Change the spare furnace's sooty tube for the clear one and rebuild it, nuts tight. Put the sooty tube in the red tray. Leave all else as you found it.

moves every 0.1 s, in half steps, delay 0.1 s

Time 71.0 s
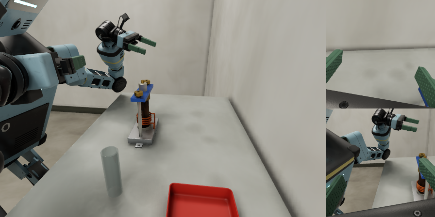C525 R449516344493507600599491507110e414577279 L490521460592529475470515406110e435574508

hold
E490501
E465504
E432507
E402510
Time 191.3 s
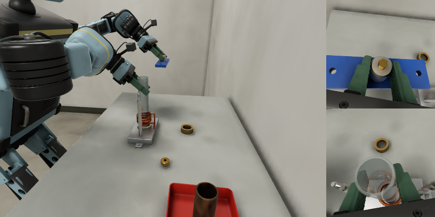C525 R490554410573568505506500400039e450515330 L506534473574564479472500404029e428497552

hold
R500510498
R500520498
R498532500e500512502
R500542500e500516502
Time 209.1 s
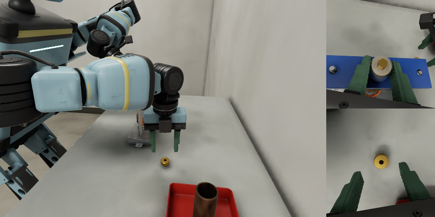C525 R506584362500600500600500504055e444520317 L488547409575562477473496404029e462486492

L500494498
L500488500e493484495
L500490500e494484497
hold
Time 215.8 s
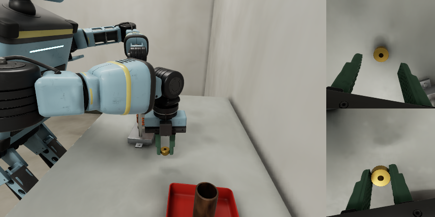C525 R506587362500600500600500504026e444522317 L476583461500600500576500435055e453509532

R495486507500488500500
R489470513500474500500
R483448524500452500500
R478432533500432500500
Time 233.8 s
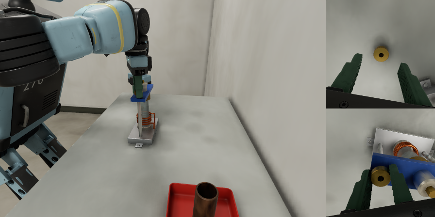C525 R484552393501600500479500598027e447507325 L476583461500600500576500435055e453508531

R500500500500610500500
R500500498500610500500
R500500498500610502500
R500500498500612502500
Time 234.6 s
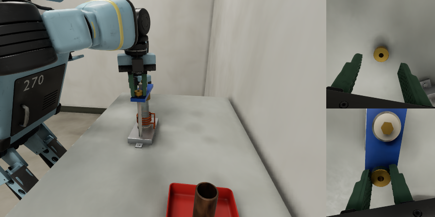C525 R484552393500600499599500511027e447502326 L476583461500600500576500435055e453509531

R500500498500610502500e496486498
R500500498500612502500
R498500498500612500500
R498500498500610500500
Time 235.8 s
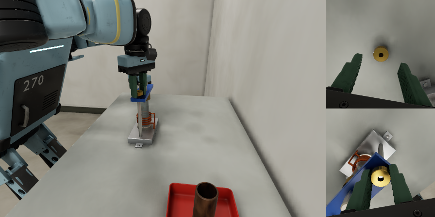C525 R484552393500600500427500432027e445494326 L476583461500600500576500435055e453509531

R498500500502610502500e494480503
R498500500502584502500
R500500500500540500500
hold
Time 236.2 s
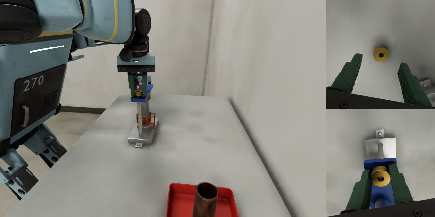C525 R484552393500600501400500500027e444490327 L476583461500600500576500435055e453509531

R500500500500502500500
hold
hold
R500500500500500500511
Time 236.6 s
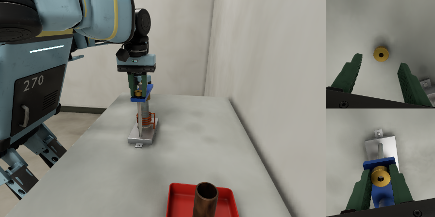C525 R484552393500600501400500506027e443490327 L476583461500600500576500435055e453509532

hold
hold
hold
R500500500500474500500
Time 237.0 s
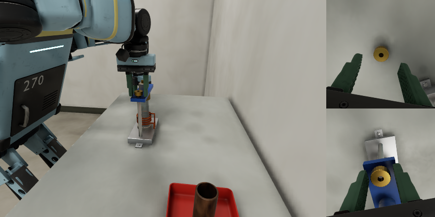C525 R484552393500600501400500506038e443490327 L476583461500600500576500435055e453509532

R500500500500430500500
R500500500500400500500
R500500500500392498500
R500500500500390498500
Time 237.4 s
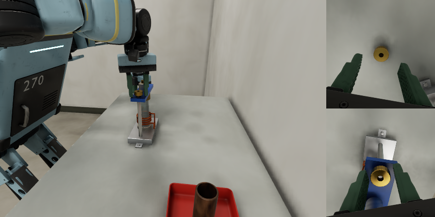C525 R484552393499600501407500462038e444493326 L476583461500600500576500435055e453509532

R500500500498390498500e502510498
R500500500500390500500
R500500500500390500500
R500502500500390500500
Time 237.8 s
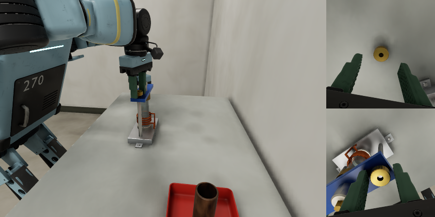C525 R484552393499600500465500406038e445496326 L476583461500600500576500435055e453509532

R500500500500390498500e502508500
R500500500500390498500
R500500500500390500500
R500502500500388500500
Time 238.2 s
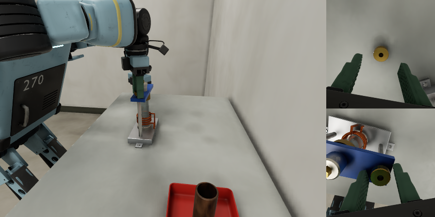C525 R484552393500600500546500411038e446498326 L476583461500600500576500435055e453508531

R500500500500388498500
R500500498500390498500e500506496
R500498500500390500500
R500500500500390500500
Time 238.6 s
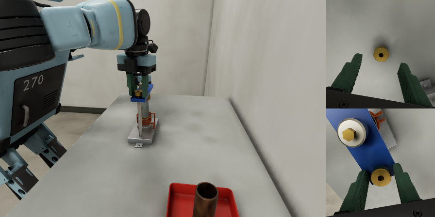C525 R484552393500600500597500475038e446501325 L476583461500600500576500435055e453508531

R500502500500390500500
R500500500500390498500
R500500500500390498500e500502498
R500500500498392500500
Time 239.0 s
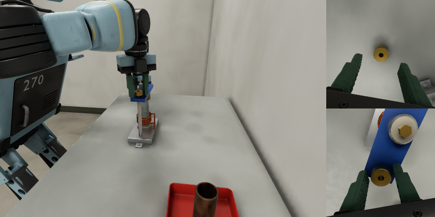C525 R484552393501600500584499555038e447504325 L476583461500600500576500435055e453508531

R500500500498390500500
R500500502500388500500
R500500500500390500500
R502500500500390500500
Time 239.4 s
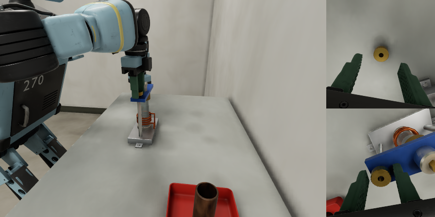C525 R484552393500600500516500599038e447506325 L476583461500600500576500435055e453509531

R500500500500390500500e500506498
R500502500500414500500
R500500500500458498500
hold
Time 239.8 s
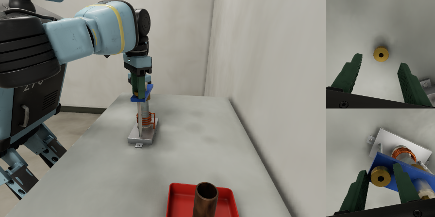C525 R484552393500600501444500583038e447507325 L476583461500600500576500435055e453509531

R500498500500500500500
R500500500500500500462
R500500500
hold
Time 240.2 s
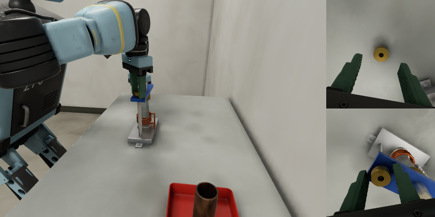C525 R484552393501600501440500580032e447507325 L476583461500600500576500435055e453509531

hold
R500500500500526500500
R500500500500570502500
R500500500500600502500
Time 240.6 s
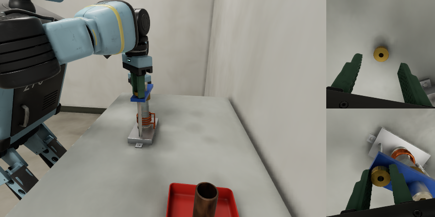C525 R484552393501600500446500584027e447507325 L476583461500600500576500435055e453509531

R500500500500608502500e498486500
R500500500500610500500
R500500498500610500500
R500500498500612500500
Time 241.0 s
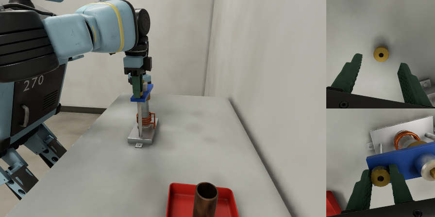C525 R484552393501600500521500598027e447505325 L476583461500600500576500435055e453509531

R500500498500610500500
R500500498502610500500
R500500498502610500500e498488500
R500500498500612500500
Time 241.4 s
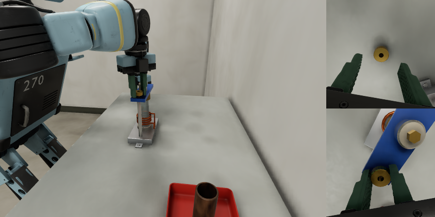C525 R484552393501600499586500550027e447504326 L476583461500600500576500435055e453509532

R500500498500612500500
R500500498500610500500
R500500498500610502500
R500500498500610502500e496482500
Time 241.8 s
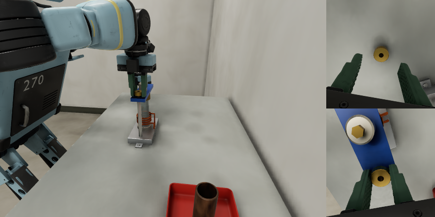C525 R484552393500600499595499469027e446502326 L476583461500600500576500435055e453508531

R500500498500610500500
R498500498500610500500
R498500498500612500500
R498500498502610502500
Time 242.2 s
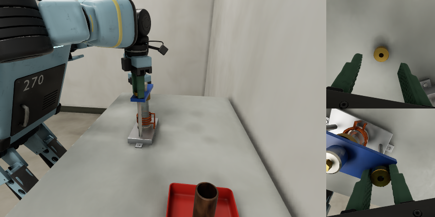C525 R484552393500600499541499409027e446498326 L476583461500600500576500435055e453508531

R498500500502610502500
R498500500500610500500
R498500500500610500500e494478499
R498500500500612502500
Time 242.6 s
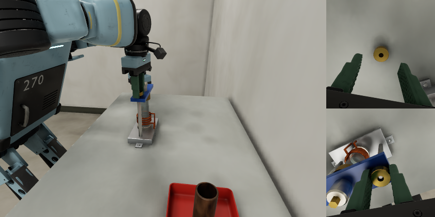C525 R484552393500600500461500408027e445496326 L476583461500600500576500435055e453508531

R498500500500612502500
R500500500500610500500
R500500500500610500500
R500500500500586500500
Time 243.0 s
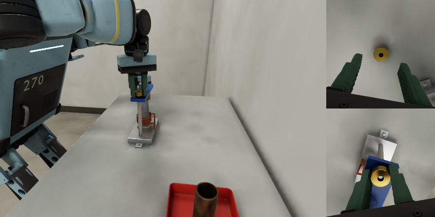C525 R484552393500600500406500467027e444492326 L476583461500600500576500435055e453509531

R500500500500540500500
hold
hold
R500500500500500500511
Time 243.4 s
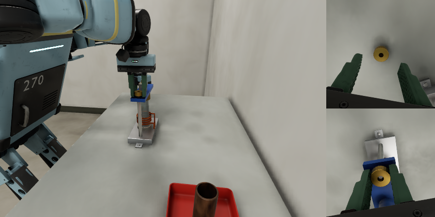C525 R484552393500600500400500506027e444491327 L476583461500600500576500435055e453509531

hold
hold
hold
R500500500502492500500
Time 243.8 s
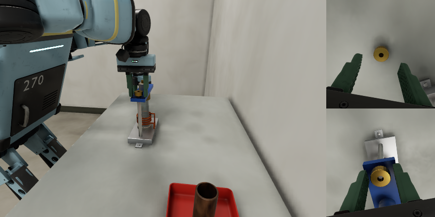C525 R484552393500600500400500506038e444491327 L476583461500600500576500435055e453509531

R500500500500454500500
R500500500500414500500
R500500500500394500500e504512500
R500500500500390500500
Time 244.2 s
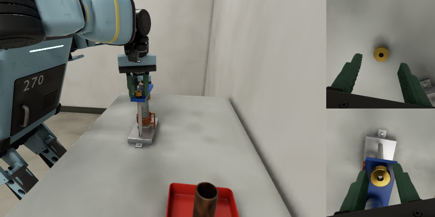C525 R484552393499600501407500463038e444493326 L476583461500600500576500435055e453509531

R500500500500390498500
R500502500500390498500
R500500500500388500500
R500500498498390500500
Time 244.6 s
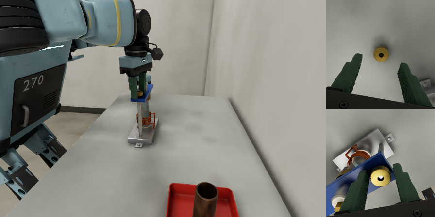C525 R484552393500600500465500406038e445496326 L476583461500600500576500435055e453509531

R500500500500390498500e502504502
R498500500500390498500
R500500500500390500500
R500500500500390500500
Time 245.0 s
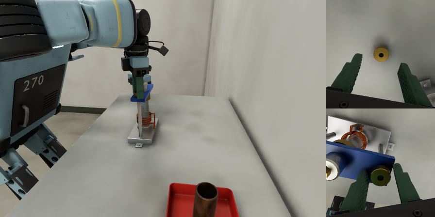C525 R484552393500600499546500411038e446498326 L476583461500600500576500435055e453509531

R500500500500390500500
R500500498500390498500
R500502500500390498500e502510500
R500500500500390500500
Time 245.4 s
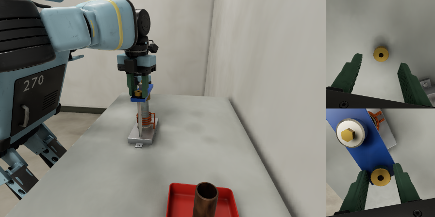C525 R484552393500600500596499473038e446502325 L476583461500600500576500435055e453509531

R500500500500390500500
R502502500500390500500e502506502
R500500500500390500500
R500498500500390498500
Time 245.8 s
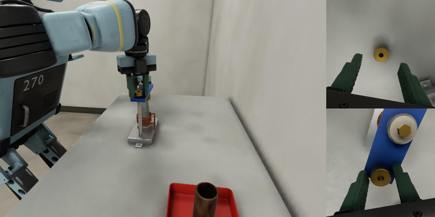C525 R484553393500600500585500553038e447504325 L476583461500600500576500435055e453509531

R500500500500390498500
R500500500500392500500
R500500500498390500500
R500500500500396498500e500504498
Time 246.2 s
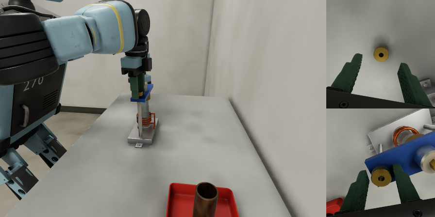C525 R484552393500600500518500598038e447506325 L476583461500600500576500435055e453508531

R500502500500436500500
R500500500500478500500
hold
R500500500500500500462
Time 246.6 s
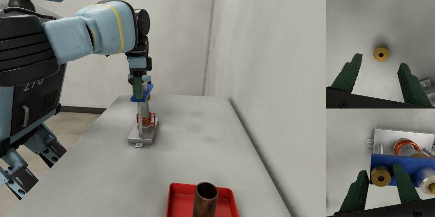C525 R484552393501600501479500598038e447507325 L476583461500600500576500435055e453509531

hold
hold
hold
R500500500500508500500
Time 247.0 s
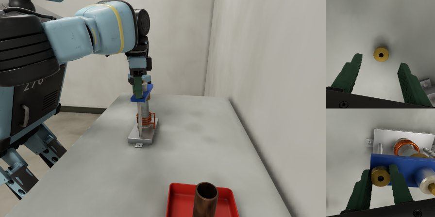C525 R484552393501600501479499598027e447507325 L476583461500600500576500435055e453509531

R500500500500544500500
R500500500500582500500
R500500498500598502500
R500500498500600502500e498486500
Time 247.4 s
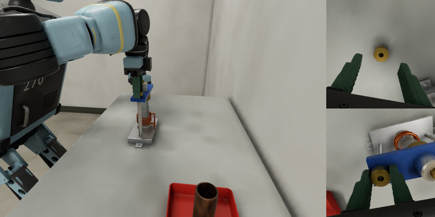C525 R484552393501600500520500598027e447506325 L476583461500600500576500435055e453509531

R500500498500602500500
R500500498500602500500
R500500498500602500500
R500500498500602502500
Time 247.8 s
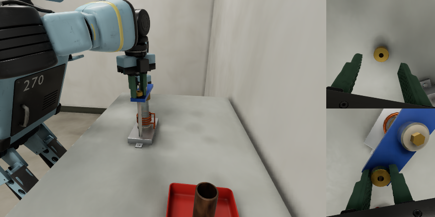C525 R484552393501600500582500557027e447504325 L476583461500600500576500435055e453509531

R500500498500602502500
R500500498500602500500
R500500498500602500500e498488500
R500500498500602500500
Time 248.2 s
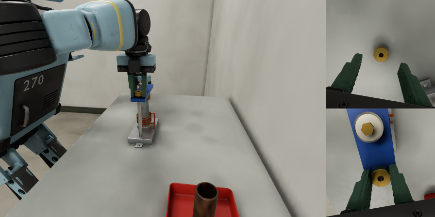C525 R484552393500600500599500484027e447503325 L476583461500600500576500435055e453509531

R500500498500602502500
R500500498500602502500
R500500498500602502500e496486498
R498500498500602502500
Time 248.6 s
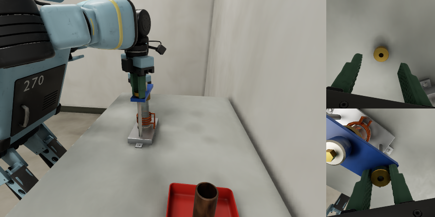C525 R484552393500600500560500420027e446501326 L476583461500600500576500435055e453509532

R498500498500602502500
R498500498500602502500
R498500500500602502500
R500500500500596500500
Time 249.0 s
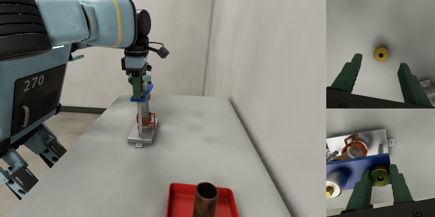C525 R484553393499600500487500401027e446498326 L476583461500600500576500435055e453509532

R500500500500568500500e496488498
R500500498500538500500
R500500498500534500500
R500500498500544500500
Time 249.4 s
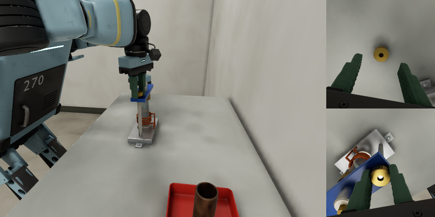C525 R484553393500600500445500416026e445496326 L476583461500600500576500435055e453509532

R500500500500548502500
R500500500500550502500
R500500500500550500500
R500500498500548500500
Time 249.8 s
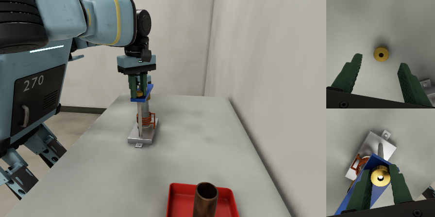C525 R484553393499600500419500441026e445495326 L476583461500600500576500435055e453509531

R500500500500538500500
R500500500500526500500
R500500500500514500500
hold
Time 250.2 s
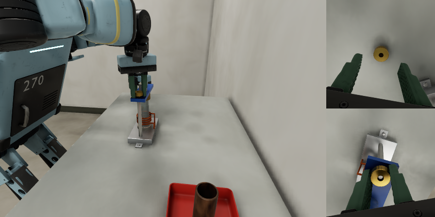C525 R484553393500600500408500461026e445494326 L476583461500600500576500435055e453509531

hold
R500500500500502500524
hold
hold
